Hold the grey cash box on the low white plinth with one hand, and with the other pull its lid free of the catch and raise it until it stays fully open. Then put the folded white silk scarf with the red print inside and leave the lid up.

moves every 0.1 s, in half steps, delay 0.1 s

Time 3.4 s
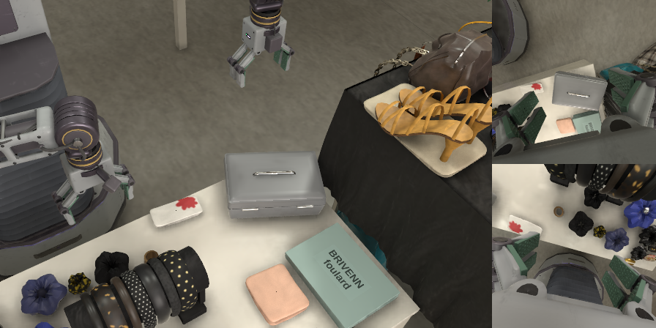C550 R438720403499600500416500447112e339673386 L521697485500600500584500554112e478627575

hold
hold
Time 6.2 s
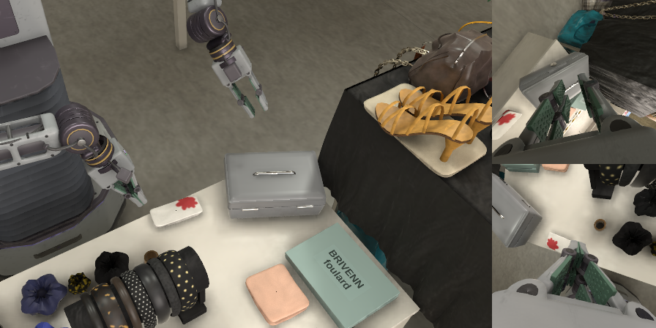C550 R454734420540591503420537454000e337675384 L521724487556575464583447518026e467619584

R519514521502502483500 L502522503493520478500
R519512521502502483500 L504520502494520479500
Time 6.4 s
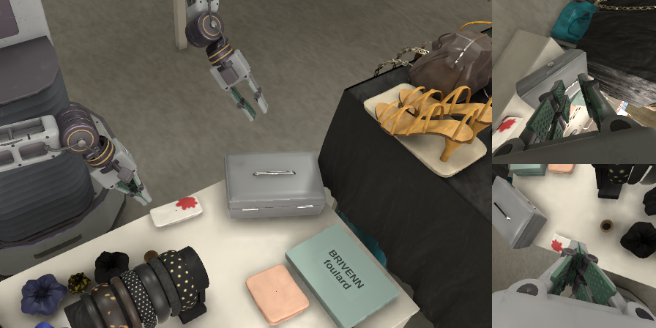C550 R456736423546589503422542454000e336677385 L521727487559569458579441514026e467622585

R517512522502502483500 L502520503494520479500
R517512522501502484500 L504518505494518479500
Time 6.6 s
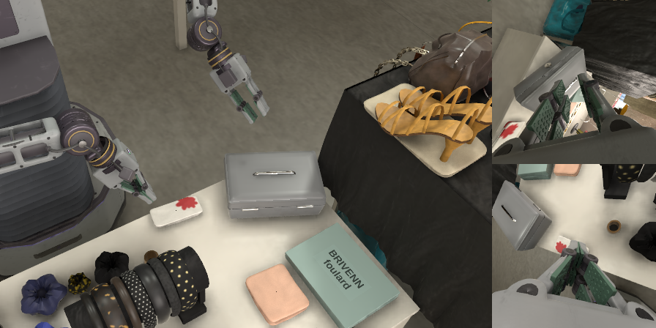C550 R459737425551586504424547455000e336680386 L522729487561564452576435510026e467625587

R516514521502504486500 L504518505492520481500
R518512519502504486500 L504518505492520481500
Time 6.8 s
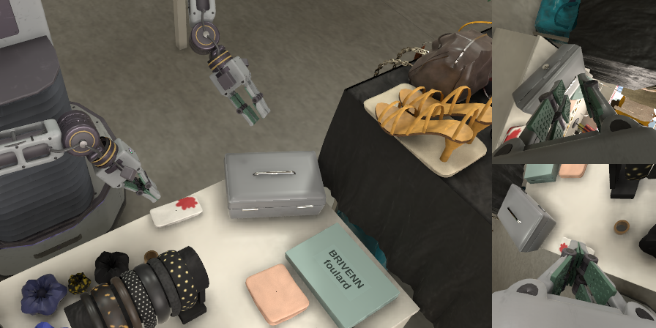C550 R461739427556583503426551456000e336682387 L522732488562558447571430506026e467628588

R517514522502502483500 L504516505495520481500
R517512522502502483500e503520513 L504514502495520481500
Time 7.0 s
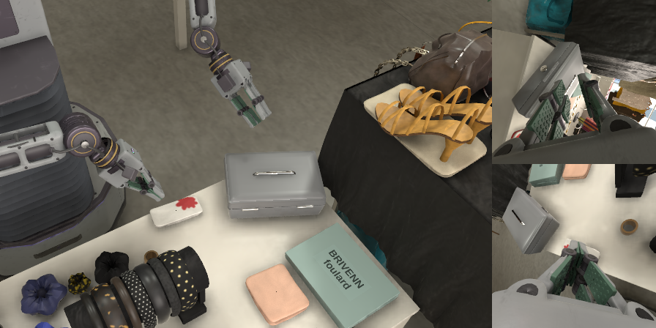C550 R463741429560580503428556458000e336685388 L523734488561552440567425503026e467631589

R516512521502502486500 L505516504494522482500
R518510519502502486500 L504516505495522484500
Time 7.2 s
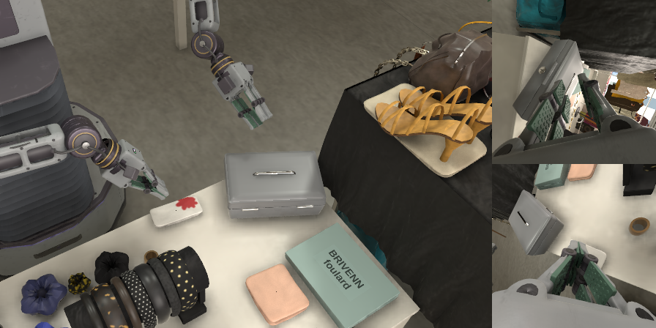C550 R465743432565576503432560459000e336687390 L524736488560547435561421500026e467634589

R516514521501502484500 L502516506495522484500
R518514524502502483500 L504516505495522481500e519516482
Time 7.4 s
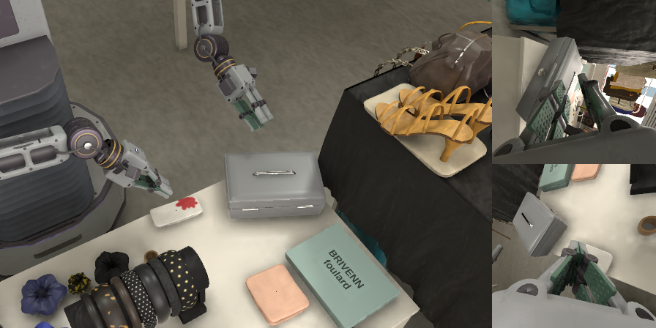C550 R467744434569573503434564460000e336690391 L524739489557542429557418496026e468636589

R521514527502504483500 L505518506494524479500e529514469
R524516527502504480500 L505522506493528478500
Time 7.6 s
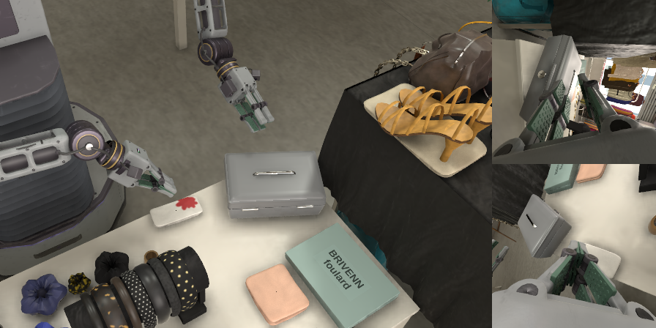C550 R469746436573568503438568461000e336693394 L525741490553537424550414493026e469638588

R525518526501504479500 L505522506493530478500
R525518529503504478500 L505522506493530478500
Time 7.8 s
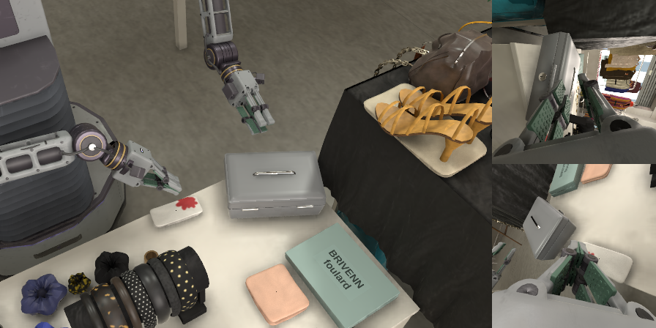C550 R472748439578563502442572462000e336698397 L526744491548531418542410491026e473639585

R526518530503504478500e503546546 L505524506493528478500
R526522528502502480500 L506524508492528476500
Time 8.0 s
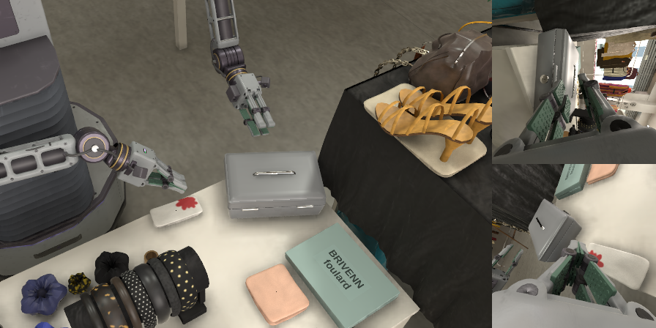C550 R475751443582557502448577464000e336703402 L527746491540525412534406489026e475643582

R530524525502502483500 L506524508492530476500
R532524518500502487500 L505524509493530478500
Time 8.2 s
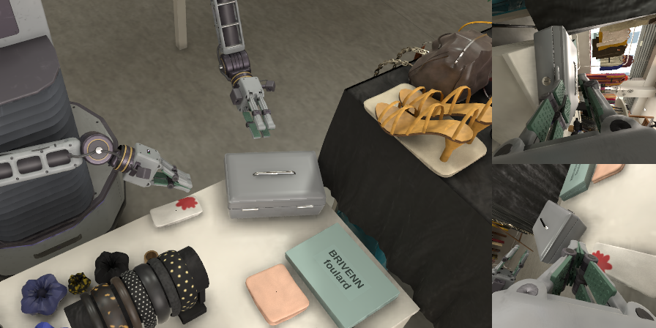C550 R478754445586551502453581465000e336707406 L527749492532519407524404489026e478647579

R534526514500502490500 L505524509494528476500
R532526508499502493500 L506528501493526478500
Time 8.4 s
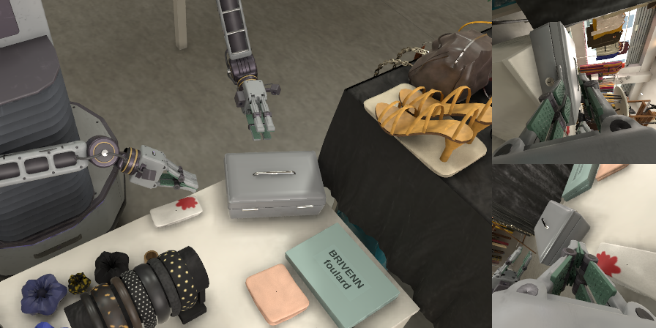C550 R482757447588548501456583465000e337711412 L528752493523514404514402489026e480652575

R524522504e525500526 L506534482494522482500
R518516501e527490512 L507534467496514488500
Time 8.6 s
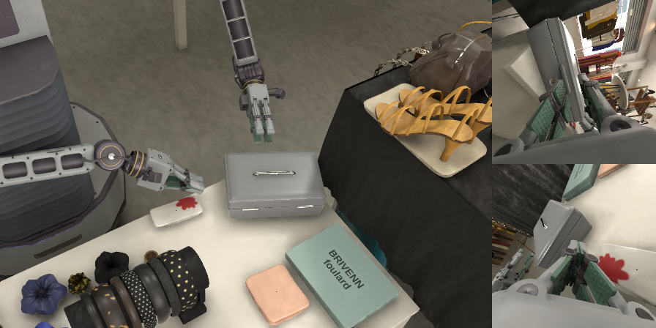C550 R485760448589546501457584465000e340713417 L529756493514510402506401491026e482657571

R517512499e525488509 L505526461499506493500
R512510499e519490508 L502514470
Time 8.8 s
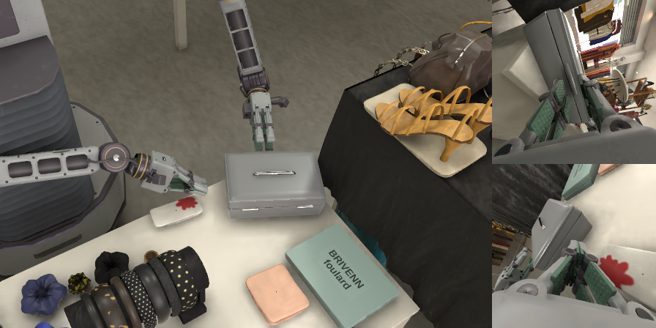C550 R487762448589546500457583465000e342712418 L530760489510509401502400492026e484663566

Re511492504 L501504484
hold
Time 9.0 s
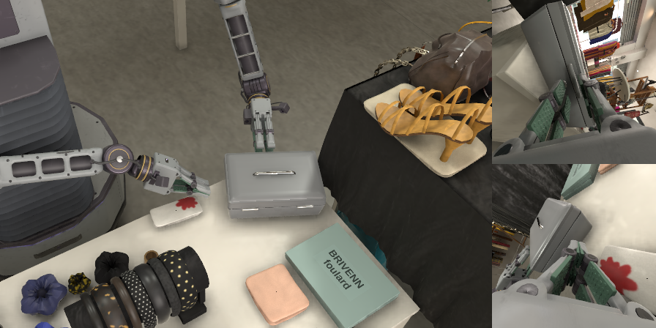C550 R489763448589546501458584465000e344711419 L530762486509509401501400491026e484666563

hold
hold
hold
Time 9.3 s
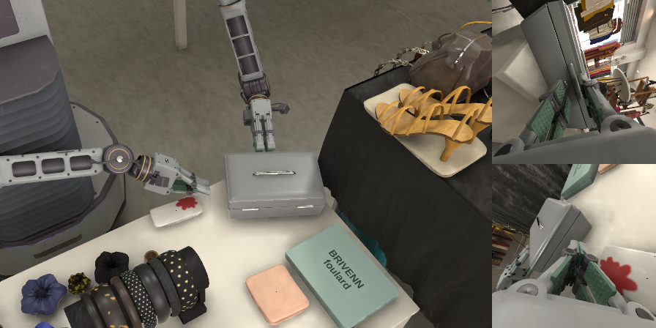C550 R488763448589546501457584465000e344711419 L530762486510509401501400491026e485666563

hold
R498494501 L498492501
hold
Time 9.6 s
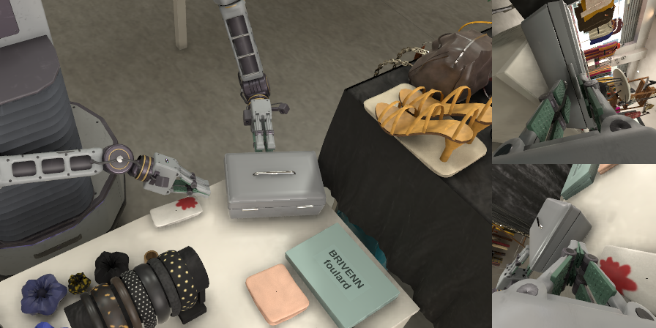C550 R488763448589546500457583465000e344711419 L530762486510509401501400491026e485666563

R499494498
R499496498
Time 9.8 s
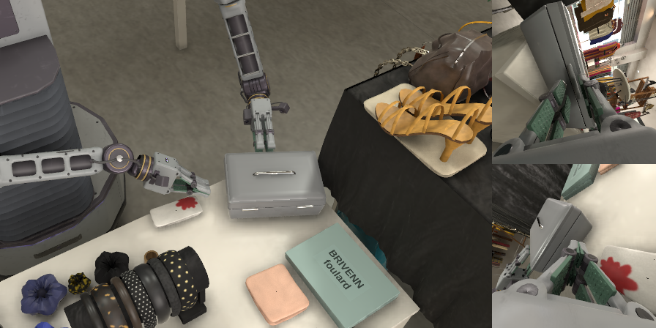C550 R488763448589546500457583465000e344711419 L530761486510509401501400491026e485666563

hold
hold
Re505494496
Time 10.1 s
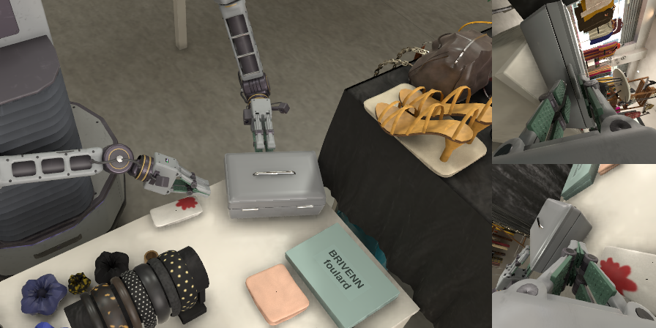C550 R489763448589546500457583465000e344711419 L530761486510509401501400491026e485666563

Re510488490
Re513482487
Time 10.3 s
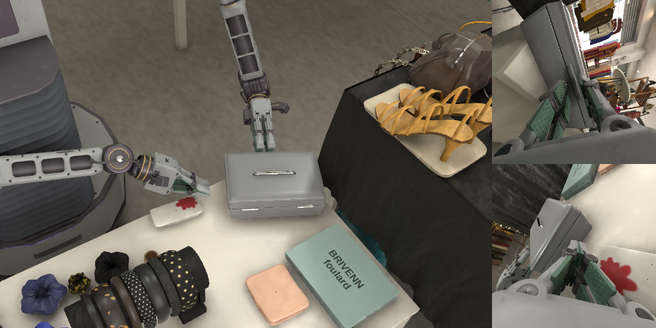C550 R489763448589546501457584465000e345710418 L530761486510509401501400491026e485666563

Re513480487
R504498505 L500494497
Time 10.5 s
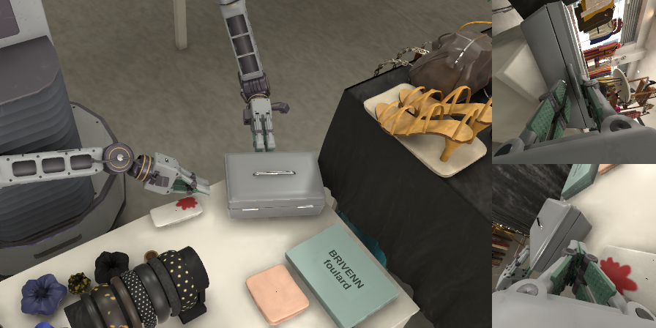C550 R489763448589546500457584465000e346709417 L530761486510509401501400491026e485666563

R509502508 L502492493
R513502513502500499500 L504492489498502501500
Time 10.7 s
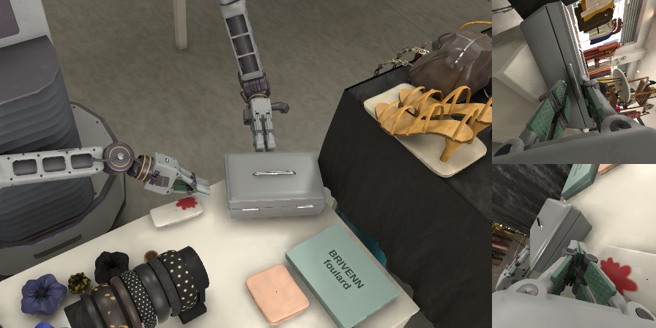C550 R489763448589546500457584465000e347708416 L530761485510509401501400491026e485666563

R514500515 L503492488
R513502513 L502494486
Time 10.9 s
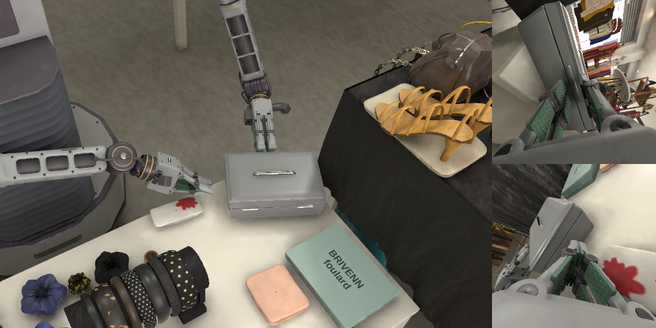C550 R490764450589545501458584466000e348708418 L531761484509509401501400491026e485666563

R513500513e519494518 L500494487499500498474
R507500509e516494511 L498496491
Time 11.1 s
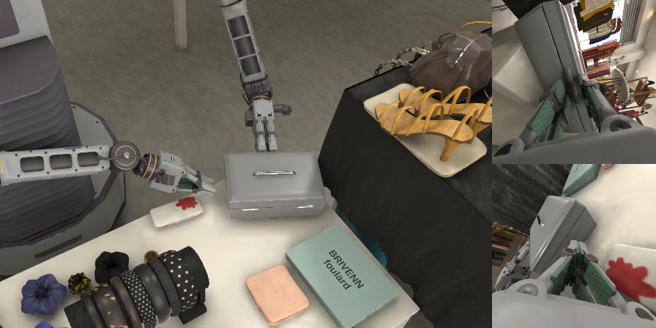C550 R492764451589545501458584466000e349708420 L531760483509508401502400492026e485666562

Re508496504 L498496494
L494494495500496500500
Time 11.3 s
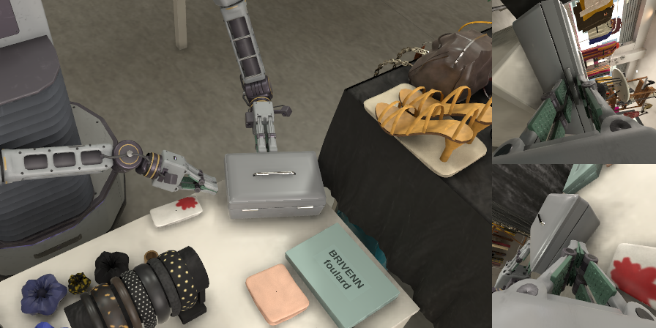C550 R493765452589545501458584466000e351708421 L531761482509508401501400492014e485667562

L488494494500492500500
L482494494501486502500
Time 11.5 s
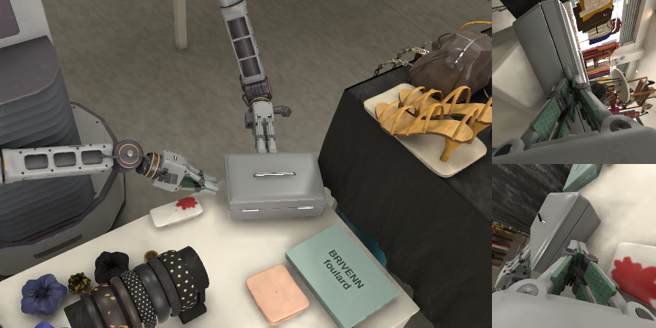C550 R493765452589545501458584466000e351708421 L531761481510508401501400492008e485667562

L475494491501482502500
L473496491500478500500
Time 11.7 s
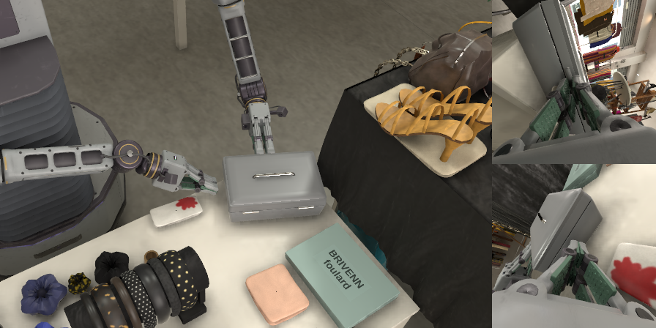C550 R493765452589545501458584466000e351708421 L529761480515508402501400492008e485665564

L473496491500480500500
L477494493501486502500
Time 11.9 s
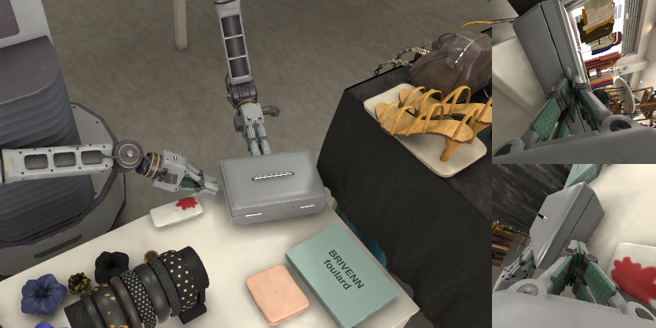C550 R493765452589545501458584466000e351707421 L526761479524508403502400492008e484664565

L482494494501492502500
R501496502 L485494494500496500500
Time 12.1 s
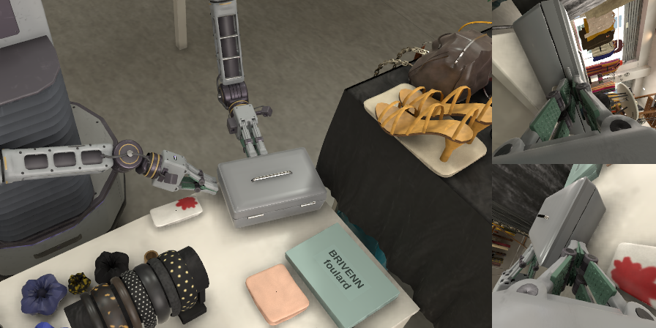C550 R493765452589545501458584466000e351707421 L524761479531508405502400492008e484663566

R506496505e515490506 L485494494
R506496505 L484494492
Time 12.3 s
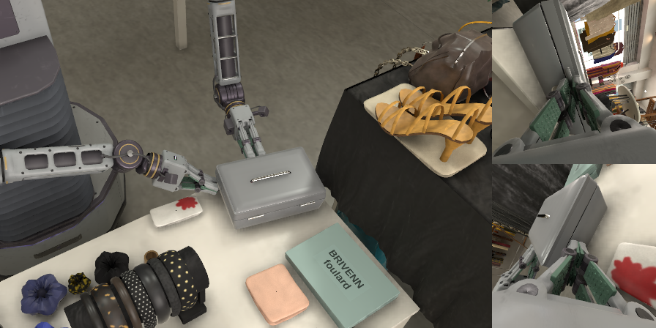C550 R493765452589545501458584466000e351707422 L523761478533508406503400492008e484663566

R508496507 L479494489
L477488487501504502500
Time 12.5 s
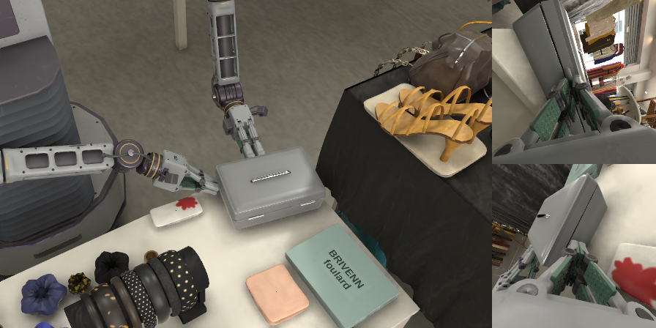C550 R494765452589545501458584466000e352706421 L523761478534509406503400492008e484663566

L480480488505506504500
L482474486508506504500
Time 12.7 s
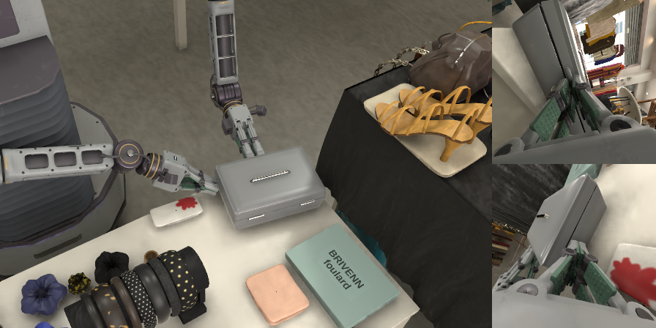C550 R493765452589546501457584466000e352706420 L522760478535510407503400491008e483662567

L482474486511506504500
L482482486
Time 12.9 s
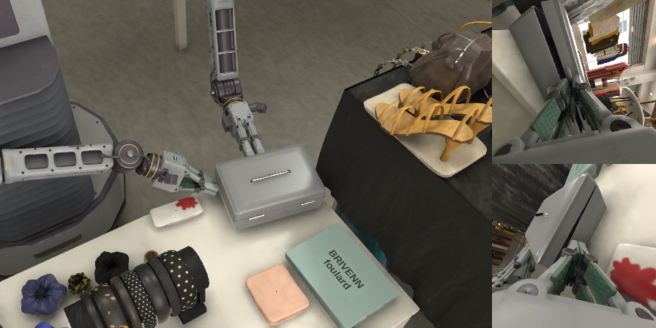C550 R493765452589546501457584466000e352706420 L522758478535513407505401487008e483659569

hold
L481496489
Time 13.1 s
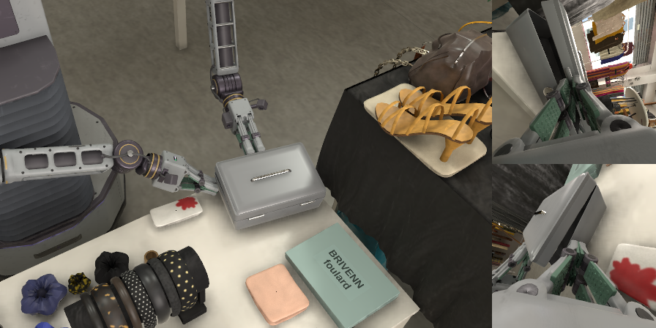C550 R493765452589546501457584466000e352706420 L522756478535517408506401484008e482656571

hold
L481494489
L486484488
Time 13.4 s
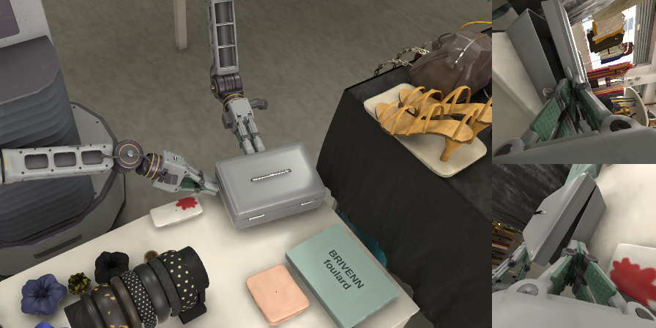C550 R493765452589546501457584466000e352706420 L522756478535517408506401484008e482656571

L490468487
R510494510 L496452485500506500500
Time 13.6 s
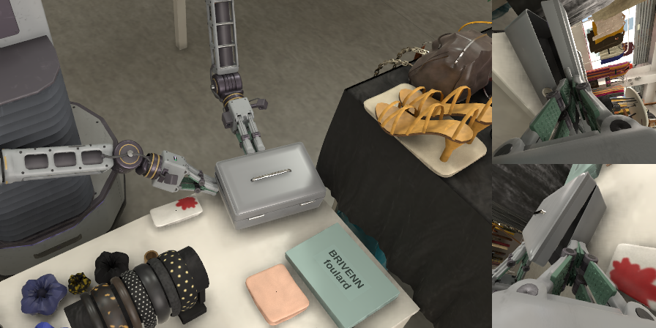C550 R493765452589546501457584466000e352706420 L522755478535517408506401484008e482655572

L502440483500506500510
R509494508 L508428478498506501508
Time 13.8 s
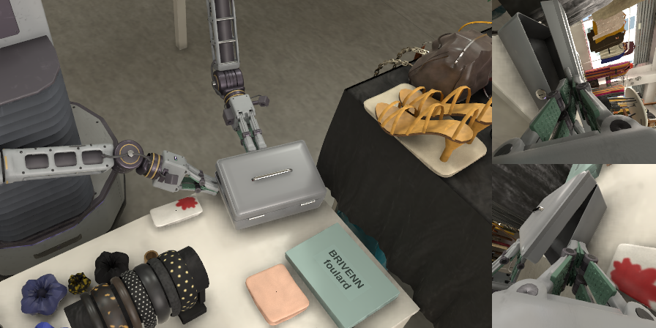C550 R494765452589546501457584466000e352706421 L523751477534519408506402482008e481652574

L517424476
L519424470499502498500
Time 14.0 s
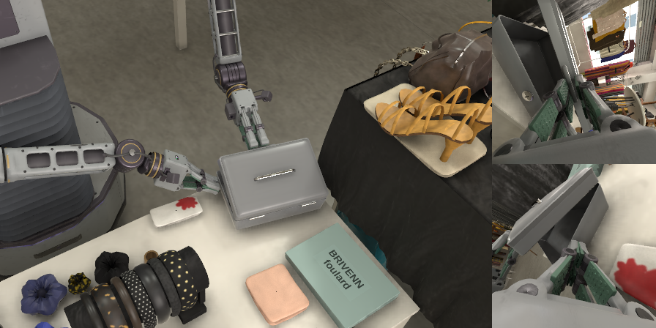C550 R495765453589545501458584466000e353706422 L524744475532519407507402482018e479648576

R500496500 L519428465
L517434457502500499500
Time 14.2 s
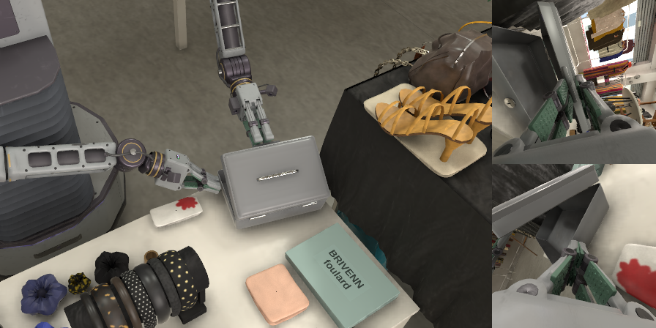C550 R495764453589545501458584466000e353706422 L526736472532519407507402482016e478645578

R501496502 L519440450
L519446442
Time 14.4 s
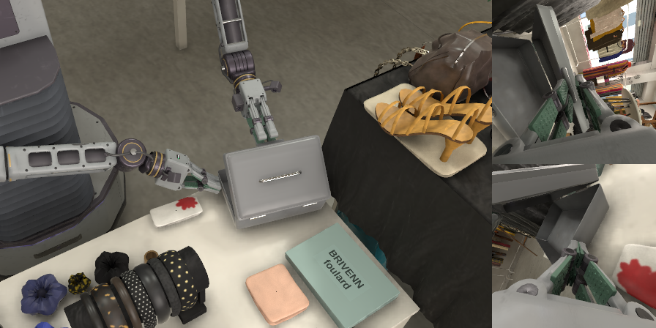C550 R495764453589545501458584466000e353706422 L528730467532520407506402481016e477644579

L521452438501500502500
R500496500 L521460436505500504500
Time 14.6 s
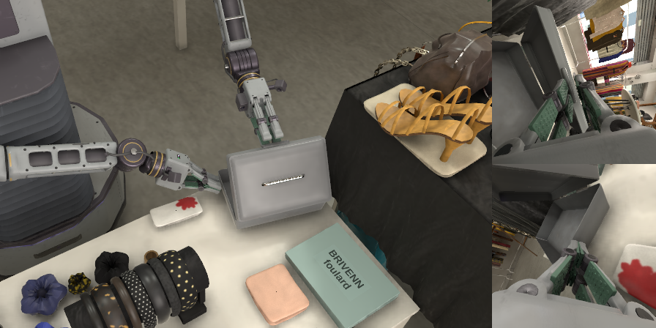C550 R495764453589545501458584466000e353706423 L530724461532520407506402481016e478644579

R501496502 L524466433510500503500
L523472432512500503500
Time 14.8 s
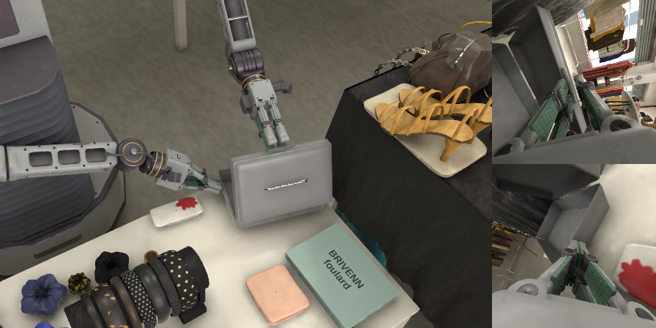C550 R495764453589545501458584466000e353706423 L533720454531522408508402479016e479645577

L521478433512498503505
R500498500 L521486438511498504500
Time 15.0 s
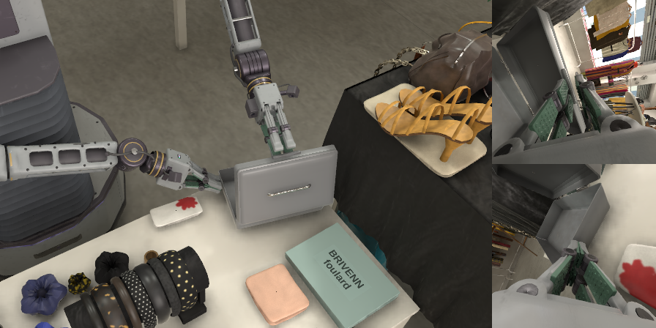C550 R496764453589545501458584466000e354706423 L536718446531527409509404475016e481647574

L517492444511500504504
L516492452510500503500
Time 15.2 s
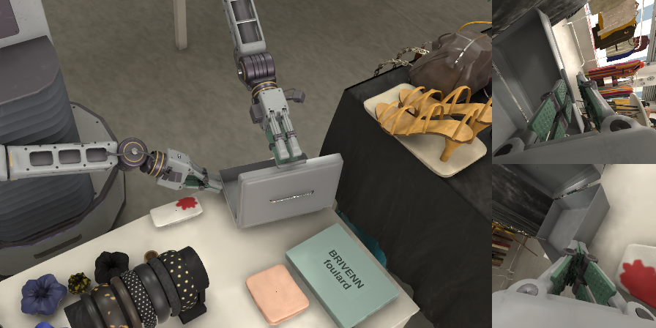C550 R496764453589545501458584466000e354706423 L538716439531531410510405471021e483650571

R500496500 L512494460
L508496474504500502500
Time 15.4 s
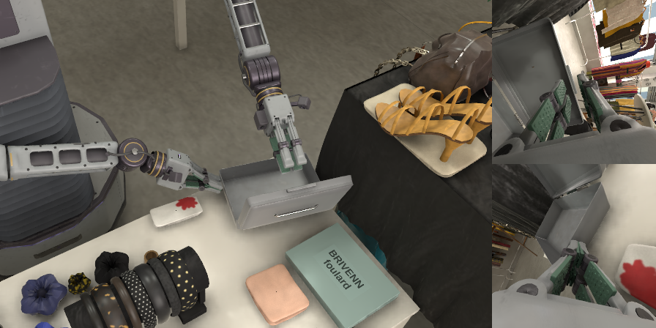C550 R496765453589545501458584466000e354706423 L541716433530535411511406467024e485653567

L503498485
L499496493502500499500
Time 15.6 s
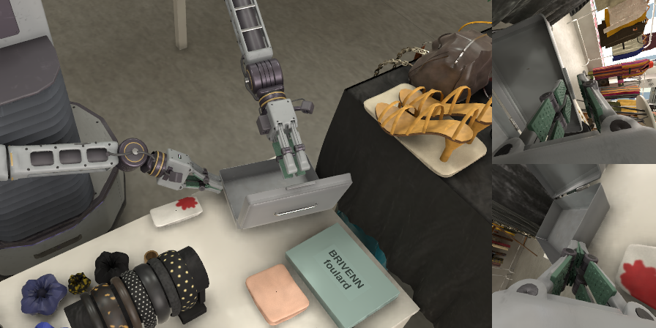C550 R496765453589545501458584466000e354706423 L542716430530536412512407466024e486654565

hold
R498496501
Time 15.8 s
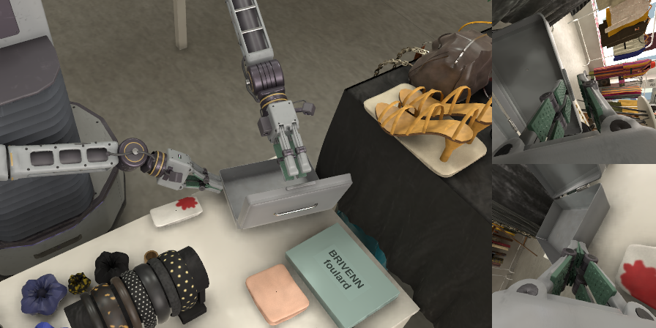C550 R496765453589545501458584466000e354706423 L542716429530537412512407465024e486655564

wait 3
L494496499
L493498501
hold
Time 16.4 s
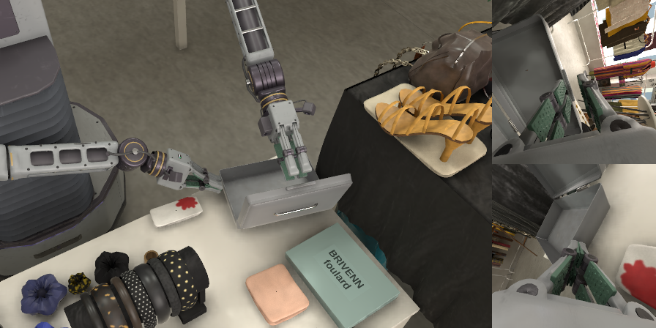C550 R496764453589545501458584466000e354706423 L542716429530537412512407465024e486655564

L494496499500500500500
hold
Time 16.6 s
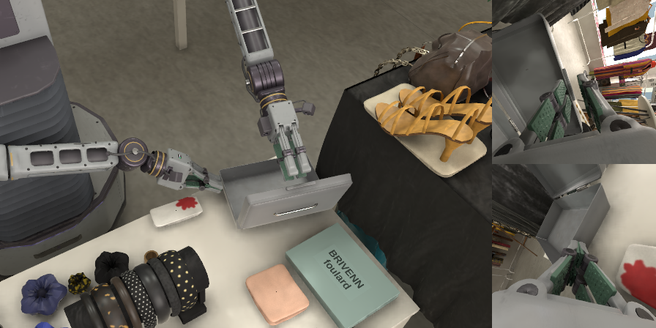C550 R496764453589545501458584466000e354706423 L542716429530537412512407465024e486655564

hold
R486488501 L490490513500500500506
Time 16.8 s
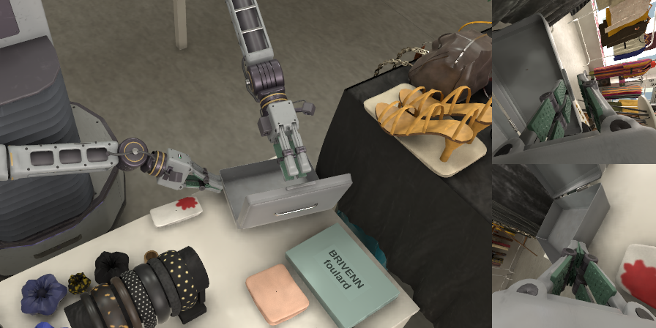C550 R496764454589545501458584466000e354706423 L542716429530537412512407465024e486655564

R474480500500500500540 L484486525500500500540
R473478498500500500540 L480488520501500502540
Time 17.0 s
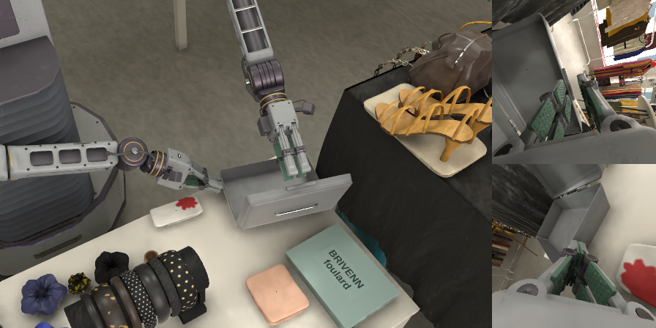C550 R495764454589545501458584466000e353706422 L542716430530537412512407465024e486654565

R479482499500500500540 L478496507505500504540
R483486501500500500540 L480498500507500502534
